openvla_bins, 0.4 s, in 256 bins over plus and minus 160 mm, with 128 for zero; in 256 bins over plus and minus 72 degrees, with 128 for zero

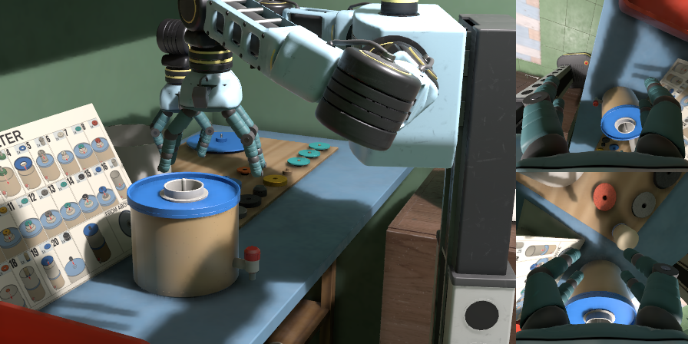R -150 -46 1592, -1 95 30, 99 -4 15, 57, tips 19 -37 131, 19 37 131, -19 37 131, -19 -37 131. L -65 -14 1143, 0 95 32, -99 -5 12, 112, tips 18 66 131, 19 -66 131, -19 -66 131, -19 66 131. Base. Camera 640, 1 -95 -31

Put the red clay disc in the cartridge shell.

122 147 191 128 126 127 131 128 128 128 128 128 128 128 128 128 128 128 128 128 128 128 128 128 128 255 128 128 128 128 128 128 128 128 128 128 128 128 128 128 128
